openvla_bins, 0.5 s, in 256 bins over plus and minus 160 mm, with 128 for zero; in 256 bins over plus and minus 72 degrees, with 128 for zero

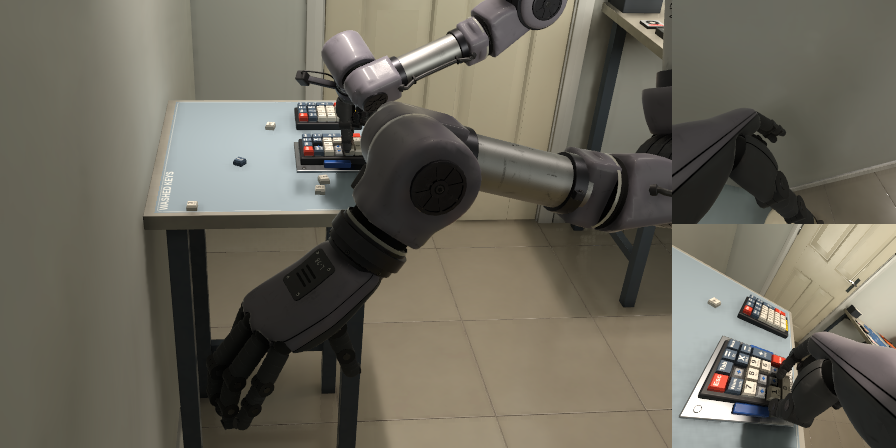R 27 -156 1537, -3 85 52, 26 -50 83, 16, tips 15 25 124, 22 68 126, 5 44 67, -12 41 60, -27 38 55. L -42 135 722, -4 86 51, 94 -15 32, 96, tips 15 12 123, 26 -105 124, 5 -106 125, -16 -106 122, -40 -102 103. Base. Camera 700, 4 -86 -51

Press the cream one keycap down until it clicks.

135 119 140 139 126 131 48 128 128 128 128 128 128 128 127 131 128 127 132 127 128 130 128 128 128 128 128 128 255 128 128 128 128 128 128 128 128 128 128 128 128 128 128 128 128 128 128
